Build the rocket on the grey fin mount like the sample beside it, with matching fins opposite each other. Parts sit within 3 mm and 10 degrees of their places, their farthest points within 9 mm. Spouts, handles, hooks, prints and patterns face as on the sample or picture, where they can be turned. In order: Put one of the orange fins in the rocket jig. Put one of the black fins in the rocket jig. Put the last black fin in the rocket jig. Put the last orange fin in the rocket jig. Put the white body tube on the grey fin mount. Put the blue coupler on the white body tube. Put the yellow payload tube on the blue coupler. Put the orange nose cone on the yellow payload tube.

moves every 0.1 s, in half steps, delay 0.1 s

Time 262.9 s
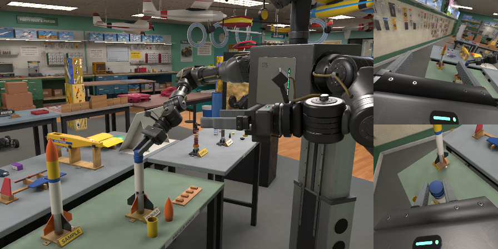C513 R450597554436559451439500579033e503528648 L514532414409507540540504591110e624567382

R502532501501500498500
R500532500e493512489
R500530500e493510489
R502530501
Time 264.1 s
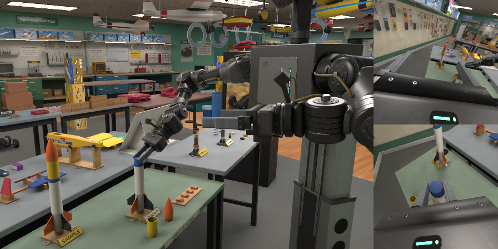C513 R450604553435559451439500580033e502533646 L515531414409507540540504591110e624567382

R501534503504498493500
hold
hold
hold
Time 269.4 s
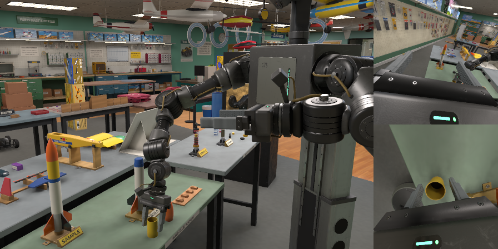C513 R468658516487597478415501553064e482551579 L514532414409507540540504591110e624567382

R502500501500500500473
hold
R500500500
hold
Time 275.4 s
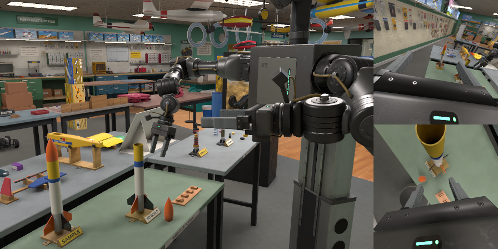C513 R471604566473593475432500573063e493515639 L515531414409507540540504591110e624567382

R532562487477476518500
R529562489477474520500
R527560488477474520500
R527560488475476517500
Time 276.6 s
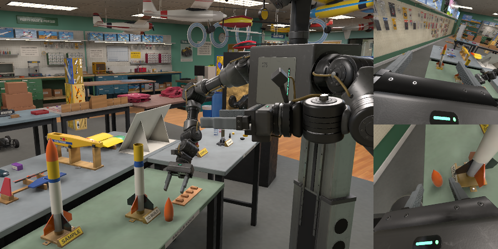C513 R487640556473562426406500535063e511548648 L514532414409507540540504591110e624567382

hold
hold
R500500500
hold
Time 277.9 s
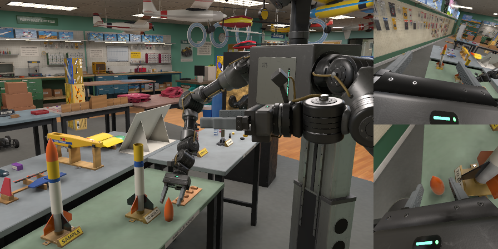C513 R483649546473562426406500535063e506558637 L514532414409507540540504591110e624567382

R497510490
R499504496
hold
R500500500500500500460
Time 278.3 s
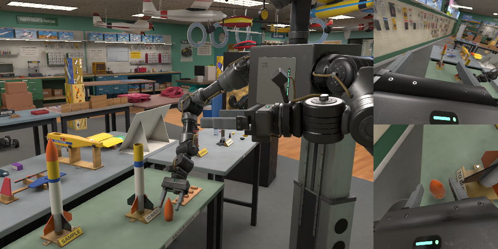C513 R482652543472562426406500535063e506560633 L514532414409507540540504591110e624567382

R500500500500500500460
R500500500500500500460
R499500502500500500460
R501500503500500500460
R502500501500500500465
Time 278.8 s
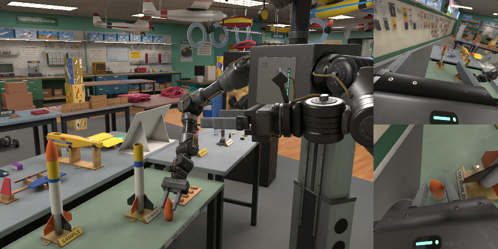C513 R482652543473562426406500535035e506560633 L514532414409507540540504591110e624567382

hold
hold
R500478500
R499454502
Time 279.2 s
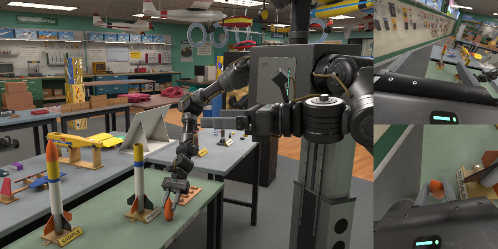C513 R482652543473562426406500535033e506560634 L514532414409507540540504591110e624567382

R500428500
R498410499e491440533
R498402499
R496398501
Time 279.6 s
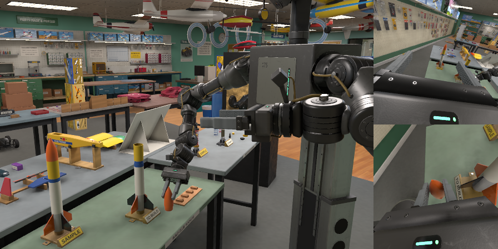C513 R482638543472562426406500535033e505551639 L514532414409507540540504591110e624567382

R490398503
R483396507500502500500
R474396508500506500500
R468396508500506500500
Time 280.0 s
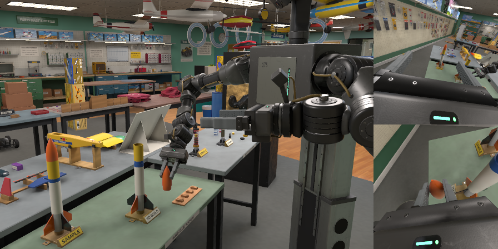C513 R480616544472562427407500536033e505537647 L514532414409507540540504591110e624567382

R463396511500506500500e505434523
R458398513500508500500
R455400514500510500500
R452400516501510498500
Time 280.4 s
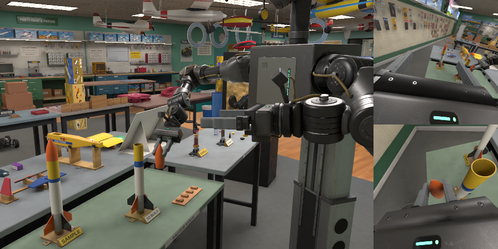C513 R472593546468562428409499541033e507524653 L514532414409507540540504591110e624567382

R448398516500508500500
R446406517500508500500
R437430519500510500500
R432460521500508500500
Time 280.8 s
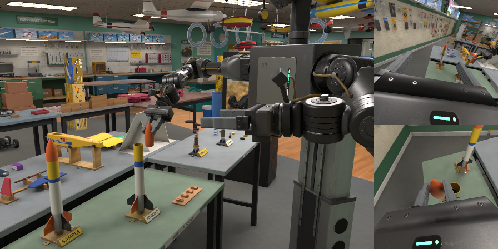C513 R461572550463562430412500547033e509515655 L514532414409507540540504591110e624567382

R451496515500504500500
R476522509500502500500
R493524502
R500514500
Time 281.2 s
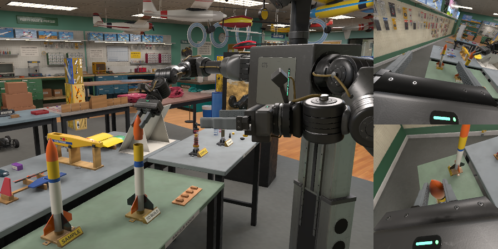C513 R451569553461562432414500550033e508514654 L514532414409507540540504591110e624567382

R502506501
hold
R500502500
hold
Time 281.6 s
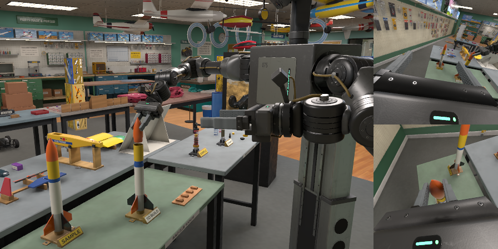C513 R451571553460562432414500550033e508515654 L514532414409507540540504591110e624567382

hold
hold
R500508500
R499518497
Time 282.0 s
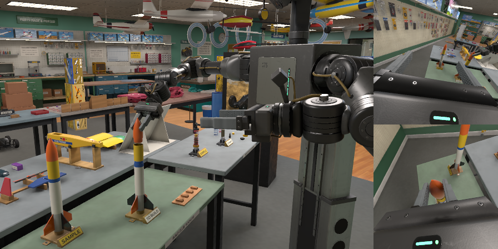C513 R451571553460562432414500550033e508515654 L514532414409507540540504591110e624567382

R499522497500502500500
R500522500
R502524501e497504497
R501532503e497506497
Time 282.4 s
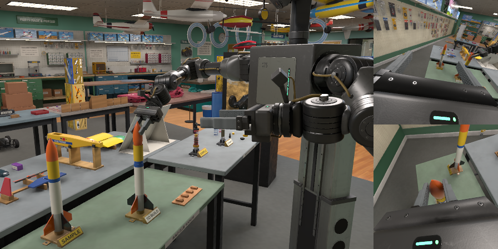C513 R450575553460561432414500551033e507517653 L514532414409507540540504591110e624567382

R501536503e497512497
R499538502e495508496
R499530502e497510497
Re498504499
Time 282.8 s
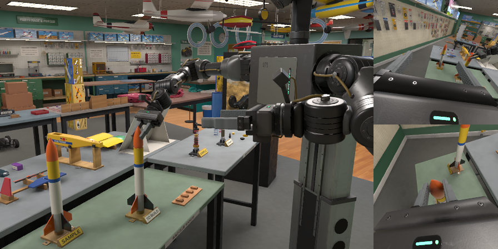C513 R451580553459561432414500551033e507518653 L515532414409507540540504591110e624567382

hold
R499512502
hold
hold
R499518502
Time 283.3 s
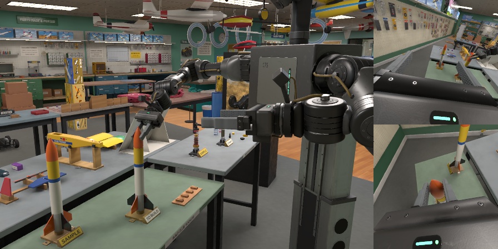C513 R451580553459561432414500551033e507518653 L515532414409507540540504591110e624567382

R498524499
R498528499505500497500
R500528500
hold
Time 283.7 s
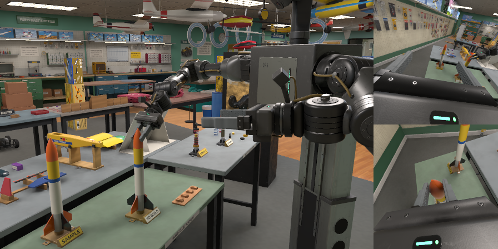C513 R450582552459561432414500551033e506519652 L515531414409507540540504591110e624567382

hold
R499522504
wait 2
R498520506
R497518508
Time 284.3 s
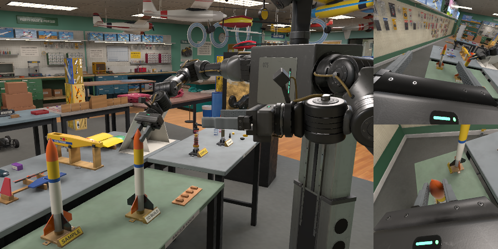C513 R451582552459561432414499551033e506519652 L515532414409507540540504591110e624567382

R498512506503500499500
R501506504
R499502502503500499500
R499502502502500501531
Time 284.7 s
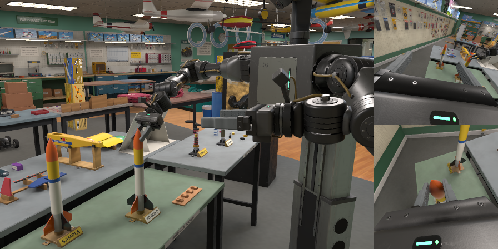C513 R451582553459561432414500551033e506519653 L515532414409507540540504591110e624567382

R500502500
hold
hold
hold
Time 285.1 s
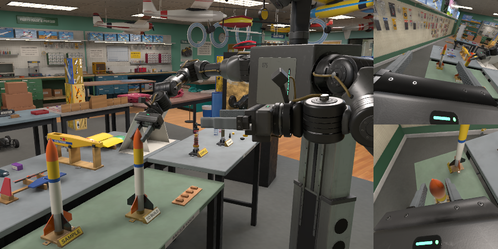C513 R451582553459561432414500551053e506519653 L514532414409507540540504591110e624567382

hold
hold
hold
R511492516
R521482537
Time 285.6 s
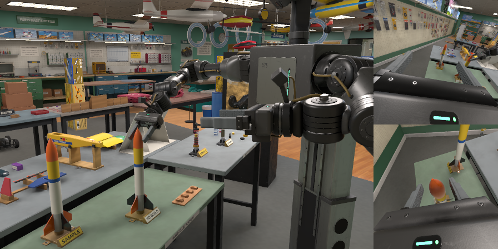C513 R450582553459561432414499551064e506519653 L514532414409507540540504591110e624567382

R533474558
R541470567
R536472556
R524482540
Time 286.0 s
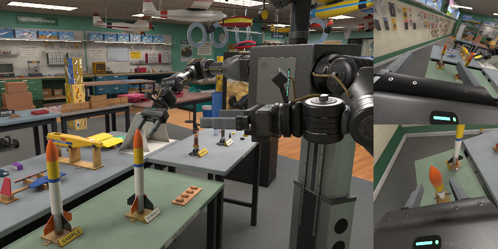C513 R457577564459561433414499551064e518516661 L514532414409507540540504591110e624567382

R511492518
hold
hold
hold
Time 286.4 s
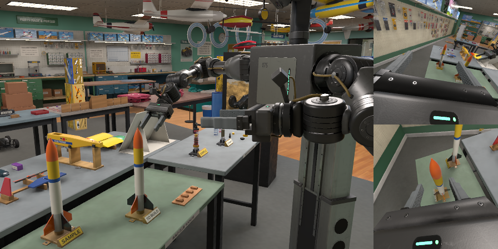C513 R460575569459561432414499551064e524515665 L514532414409507540540504591110e624567382

hold
hold
hold
hold
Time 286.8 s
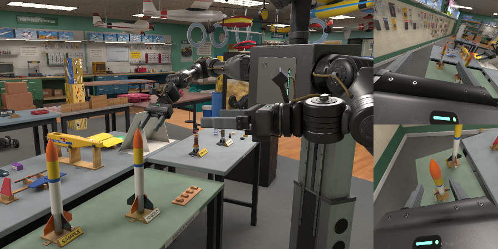C513 R460575569459561432414499551064e524515665 L514532414409507540540504591110e624567382

hold
hold
hold
hold
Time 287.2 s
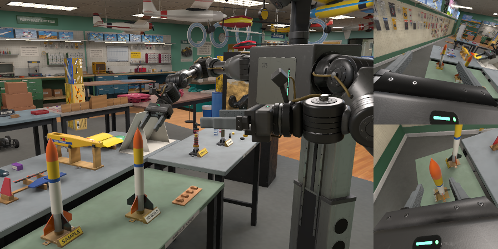C513 R460575569459561432414499551064e524515665 L514532414409507540540504591110e624567382

hold
hold
hold
hold
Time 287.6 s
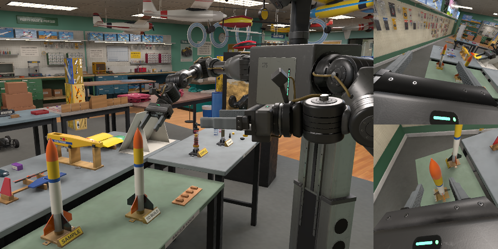C513 R460575569459561432414499551064e524515665 L514532414409507540540504591110e624567382

done
